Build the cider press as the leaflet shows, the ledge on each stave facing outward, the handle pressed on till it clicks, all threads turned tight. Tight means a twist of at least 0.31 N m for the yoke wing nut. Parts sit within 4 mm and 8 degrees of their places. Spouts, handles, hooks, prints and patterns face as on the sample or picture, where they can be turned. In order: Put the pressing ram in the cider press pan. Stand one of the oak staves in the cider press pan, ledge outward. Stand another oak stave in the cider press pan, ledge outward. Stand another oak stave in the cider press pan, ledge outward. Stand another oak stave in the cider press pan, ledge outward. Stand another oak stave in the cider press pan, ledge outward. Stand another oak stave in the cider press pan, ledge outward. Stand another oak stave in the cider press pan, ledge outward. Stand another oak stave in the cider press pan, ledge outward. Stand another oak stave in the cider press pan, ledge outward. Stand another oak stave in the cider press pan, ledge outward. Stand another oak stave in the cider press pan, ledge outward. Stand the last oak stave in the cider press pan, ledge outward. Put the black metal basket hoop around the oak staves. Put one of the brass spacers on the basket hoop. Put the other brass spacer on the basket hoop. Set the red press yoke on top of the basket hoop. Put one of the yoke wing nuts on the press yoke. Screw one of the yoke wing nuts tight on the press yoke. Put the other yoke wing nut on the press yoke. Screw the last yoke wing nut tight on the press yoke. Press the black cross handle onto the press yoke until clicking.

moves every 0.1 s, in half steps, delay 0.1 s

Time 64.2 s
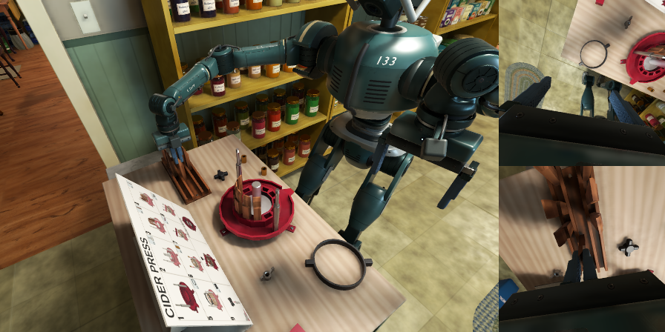C542 R435648420500600500586500552007e475584482 L572592329500600500433500574110e643560322

R500488500
R500468500
R504440497500498500500
R507412495500494500500
R520396488500484500500
R540390479500470500500
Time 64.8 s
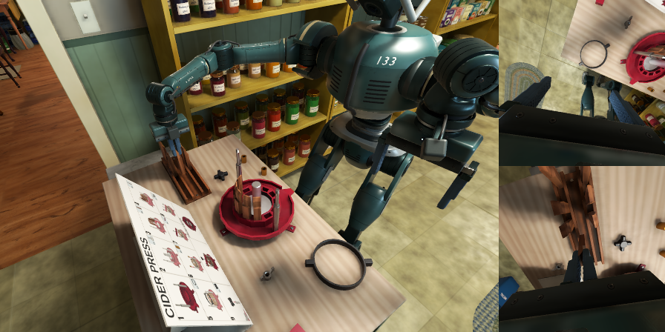C542 R435637420500600500585500553007e475580483 L572592329500600500433500574110e643560322

R563400469501452498500
R584412458501436498500
R595428453501428498500e503466479
R601436451500424500500
R602438450500422500500 L500500500
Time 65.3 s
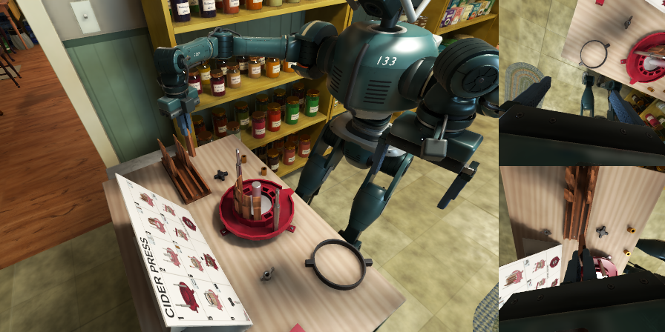C542 R453612411500600500552500585007e475570481 L572592329500600500433500574110e643560322

R601438451499424497500
R602440450499424497500e510458453
R602440450501424498500e515450449
R593456454500430500500e515462449
R580482460501438498500e514480455
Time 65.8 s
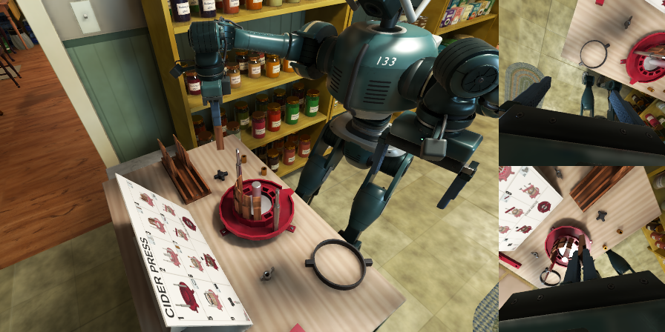C542 R480596398500600500484500599007e478560470 L572592329500600500433500574110e643560322

R561518470499452497500e510488471
R541554480498468499500e503504483
R524588490500482500500e494528494
R509614496
R503620499
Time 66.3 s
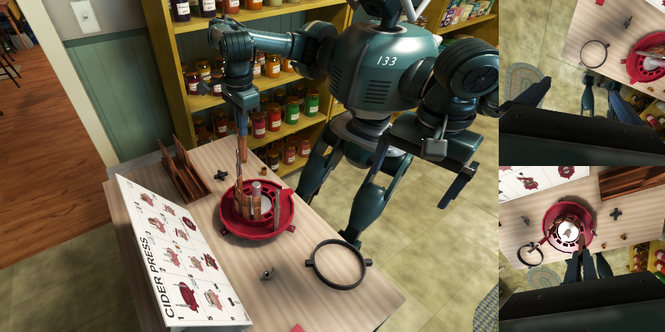C542 R494603391500600501448499585007e479560463 L572592329500600500433500574110e643560322

R500614500498500499500
R499592502
R499566502
R500536500
R500514500
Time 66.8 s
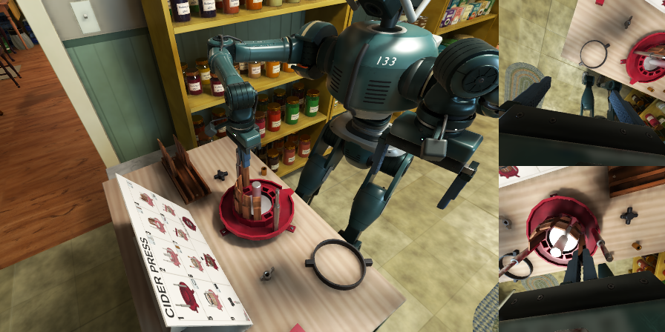C542 R494631391501600501447500585006e477573463 L572592329500600500433500574110e643560322

hold
hold
R500500500
R500504500
R500510500
R500512500
